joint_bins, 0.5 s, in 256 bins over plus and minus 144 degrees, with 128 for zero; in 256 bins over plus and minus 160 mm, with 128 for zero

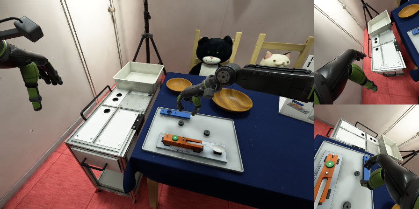R joints 107 50 -113 92 109 -43 -12, 549 -194 105, -1 2 -100, 69 73 0, 41, tips 15 19 124, 24 75 125, 7 75 125, -10 40 66, -21 39 59. L joints 98 55 -60 112 -103 101 -128, 461 242 295, 0 0 -100, -100 0 0, 96, tips 15 12 123, 21 -106 124, 4 -106 125, -13 -107 122, -28 -104 102. Torso joints 266. Base. Camera 107 -11 516, 77 -9 -63, -12 -99 0

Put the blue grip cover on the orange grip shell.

129 116 123 125 98 122 189 109 128 128 128 128 128 128 128 128 128 128 128 128 128 128 128 128 128 128 128 128 128 128 255 128 128 128 128 128 128 128 128 128 128 128 128 128 128 128 127 128 128 128
